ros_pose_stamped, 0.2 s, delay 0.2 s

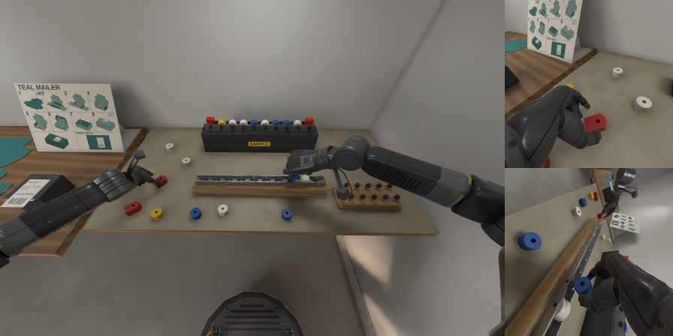R 515 -148 107, 52 -1 -86, 2 100 0, 17, tips 15 24 124, 16 68 125, 6 45 63, -10 43 56, -22 42 51. L 544 384 42, 41 -34 -85, -63 -78 0, 32, tips 15 -14 125, 15 -80 126, 6 -43 74, -10 -40 66, -22 -39 60. Base. Head 0 45. Camera 92 1 586, 68 0 -73, 0 -100 0
right_pose: {position: {x: 0.5152, y: -0.1476, z: 0.1065}, orientation: {x: 0.007, y: 0.963, z: -0.002, w: 0.268}}
right_gripper: {position: 0.0173}
right_thumb: {thumb_x: 0.0154, thumb_y: 0.0241, thumb_z: 0.1241}
right_index: {index_x: 0.0156, index_y: 0.0681, index_z: 0.1252}
right_middle: {middle_x: 0.0061, middle_y: 0.0446, middle_z: 0.0630}
right_ring: {ring_x: -0.0102, ring_y: 0.0426, ring_z: 0.0561}
right_little: {little_x: -0.0218, little_y: 0.0415, little_z: 0.0513}
left_pose: {position: {x: 0.5436, y: 0.3836, z: 0.0424}, orientation: {x: 0.905, y: -0.322, z: 0.262, w: 0.092}}
left_gripper: {position: 0.0320}
left_thumb: {thumb_x: 0.0145, thumb_y: -0.0144, thumb_z: 0.1246}
left_index: {index_x: 0.0147, index_y: -0.0796, index_z: 0.1256}
left_middle: {middle_x: 0.0063, middle_y: -0.0433, middle_z: 0.0743}
left_ring: {ring_x: -0.0099, ring_y: -0.0404, ring_z: 0.0657}
left_little: {little_x: -0.0217, little_y: -0.0388, little_z: 0.0597}
base: {forward: 0.0000, left: 0.0000, turn_left: 0.000}
head: {pan: -0.001, tilt: 0.783}

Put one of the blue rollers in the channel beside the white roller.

right_pose: {position: {x: 0.5160, y: -0.1493, z: 0.1057}, orientation: {x: 0.008, y: 0.964, z: -0.001, w: 0.267}}
right_gripper: {position: 0.0019}
right_thumb: {thumb_x: 0.0171, thumb_y: 0.0430, thumb_z: 0.1190}
right_index: {index_x: 0.0178, index_y: 0.0505, index_z: 0.1203}
right_middle: {middle_x: 0.0061, middle_y: 0.0447, middle_z: 0.0629}
right_ring: {ring_x: -0.0106, ring_y: 0.0421, ring_z: 0.0565}
right_little: {little_x: -0.0214, little_y: 0.0415, little_z: 0.0513}
left_pose: {position: {x: 0.5430, y: 0.3811, z: 0.0431}, orientation: {x: 0.905, y: -0.323, z: 0.261, w: 0.091}}
left_gripper: {position: 0.0323}
left_thumb: {thumb_x: 0.0145, thumb_y: -0.0147, thumb_z: 0.1245}
left_index: {index_x: 0.0147, index_y: -0.0797, index_z: 0.1256}
left_middle: {middle_x: 0.0064, middle_y: -0.0434, middle_z: 0.0745}
left_ring: {ring_x: -0.0100, ring_y: -0.0406, ring_z: 0.0658}
left_little: {little_x: -0.0215, little_y: -0.0388, little_z: 0.0598}
base: {forward: 0.0000, left: 0.0001, turn_left: 0.000}
